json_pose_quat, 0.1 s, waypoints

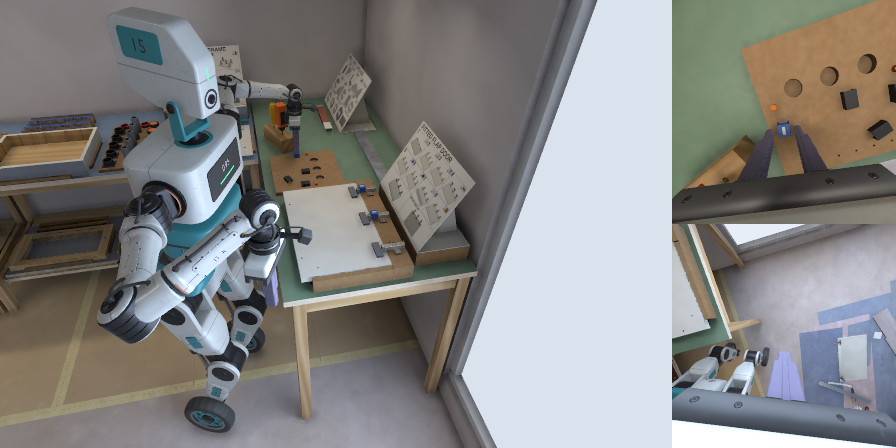R 379 -340 279, 0 0 -100, 0 -100 0, 0. L 137 724 50, 0 0 -100, 24 -97 0, 39. Base. Camera 636 -933 1028, -14 76 -64, 98 19 1
{"right": {"position": [0.379, -0.340, 0.279], "rotation": [0.001, 1.000, 0.000, 0.001], "gripper": 0.000}, "left": {"position": [0.137, 0.724, 0.050], "rotation": [0.001, -0.993, -0.122, 0.001], "gripper": 0.039}, "base": [0.000, 0.000, 0.000]}

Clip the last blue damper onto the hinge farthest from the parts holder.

{"right": {"rotation": [0.000, 1.000, 0.000, 0.000]}, "left": {"position": [0.137, 0.724, 0.032], "rotation": [0.001, -0.992, -0.127, 0.001]}}
